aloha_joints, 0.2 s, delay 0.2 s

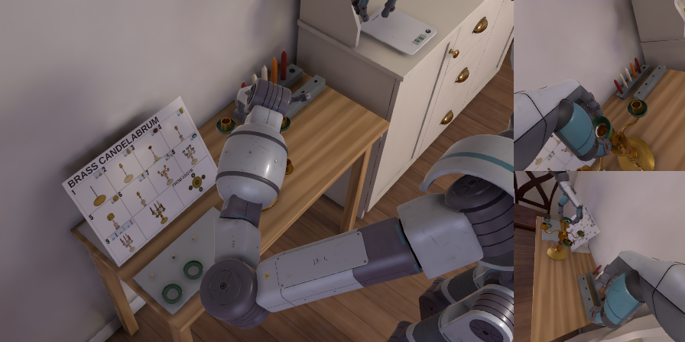R joints 110 77 -101 108 106 -53 -25, 614 -374 406, -1 0 -100, 64 77 -1, 37, tips 22 29 153, 30 87 155, 5 87 155. L joints 62 46 -57 118 44 -73 40, 647 101 301, 2 -3 -100, -92 38 -3, 49, tips 22 -23 153, 30 -92 155, 6 -92 155. Torso joints 551. Base. Camera -68 888 1485, 41 -45 -79, -75 -67 -1
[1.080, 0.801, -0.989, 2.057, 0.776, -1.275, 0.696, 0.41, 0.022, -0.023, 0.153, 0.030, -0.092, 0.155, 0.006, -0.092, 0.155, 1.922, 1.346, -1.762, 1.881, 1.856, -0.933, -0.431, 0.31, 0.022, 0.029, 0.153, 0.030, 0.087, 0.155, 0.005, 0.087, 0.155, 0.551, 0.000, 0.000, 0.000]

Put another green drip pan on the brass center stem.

[1.066, 0.800, -0.993, 2.051, 0.760, -1.261, 0.695, 0.28, 0.022, -0.028, 0.152, 0.030, -0.088, 0.154, 0.006, -0.090, 0.154, 1.922, 1.346, -1.762, 1.881, 1.855, -0.933, -0.431, 0.32, 0.021, 0.029, 0.153, 0.030, 0.087, 0.155, 0.005, 0.087, 0.155, 0.551, 0.000, 0.000, 0.000]
